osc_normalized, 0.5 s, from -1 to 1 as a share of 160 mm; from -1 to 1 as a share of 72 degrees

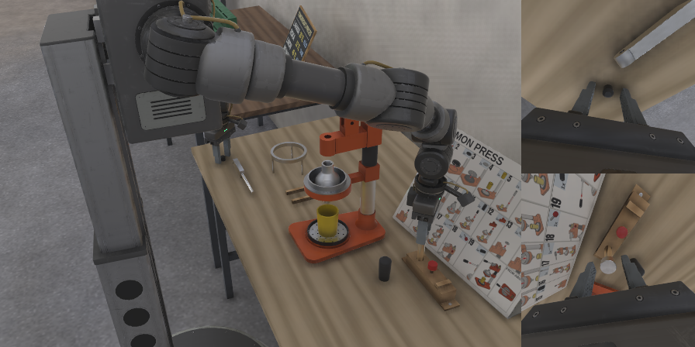R 581 -165 120, 0 1 -100, -64 -77 0, 45. L 204 515 15, 0 0 -100, -72 -70 0, 44. Base. Camera 24 -1080 973, 16 82 -54, 97 -23 -6

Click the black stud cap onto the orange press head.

[-0.001, 0.001, -0.011, 0.000, 0.000, 0.000, 0.91, -0.002, 0.002, -0.010, 0.000, 0.001, 0.007, 0.93, 0.000, 0.000, 0.000]
